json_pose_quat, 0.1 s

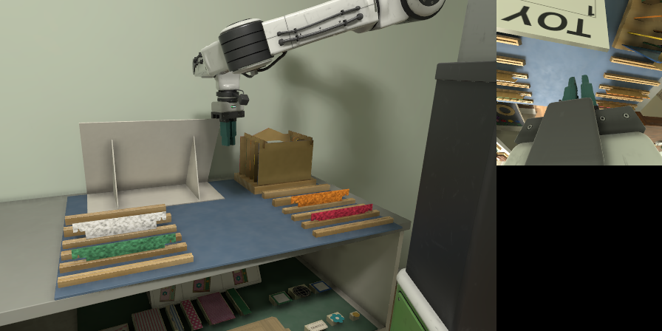R 571 405 210, -3 -3 -100, 73 -68 0, 12. Base. Camera -505 316 427, 96 2 -26, 3 -100 3
{"arm": {"position": [0.571, 0.405, 0.210], "rotation": [0.010, 0.917, 0.397, -0.020], "gripper": 0.012}, "base": [0.000, 0.000, 0.000]}

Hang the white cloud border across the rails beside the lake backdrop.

{"arm": {"position": [0.518, 0.436, 0.199], "rotation": [0.001, 0.896, 0.445, -0.003]}}
